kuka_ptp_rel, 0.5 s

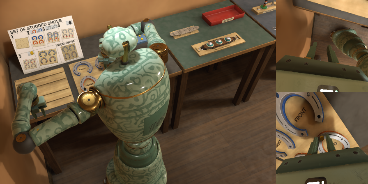R joints 90 40 -95 115 -131 100 97, 422 -148 40, 0 0 -100, -78 -62 0, 26. L joints 118 90 -109 128 127 -111 52, 343 400 125, 0 0 -100, -38 -93 1, 35. Torso joints 313. Base. Camera -628 595 1303, 46 -45 -77, -70 -71 -1

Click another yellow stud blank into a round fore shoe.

R: PTP_REL {A1 4.47, A2 12.96, A3 0.44, A4 -0.37, A5 4.57, A6 0.85, A7 -14.21}
L: PTP_REL {A1 -0.03, A2 -0.05, A3 -0.03, A4 -0.08, A5 -0.05, A6 0.07, A7 -0.08}
